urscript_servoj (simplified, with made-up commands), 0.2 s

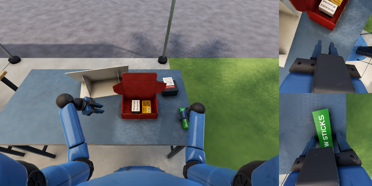R joints 17 3 93 3 -84 -17, 487 -325 799, 21 -1 -98, 1 -100 1, 70. L joints 22 5 109 38 -108 -80, 483 241 940, 25 -53 -81, -94 -33 -7, 28. Torso joints 717. Base. Head 0 54. Camera 103 0 1634, 59 0 -81, 0 -100 0
right: servoj([0.2927, 0.0545, 1.6195, 0.0554, -1.4702, -0.3023])
right: rq_move(64)
left: servoj([0.3913, 0.0956, 1.8995, 0.6635, -1.8852, -1.3975])
left: rq_move(179)
set_torso([0.717])
set_base([0.000, 0.000, 0.0000])
set_head([-0.0014, 0.9432])

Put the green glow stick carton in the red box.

right: servoj([0.2925, 0.0551, 1.6177, 0.0553, -1.4694, -0.3021])
right: rq_move(153)
set_head([0.0005, 0.9429])
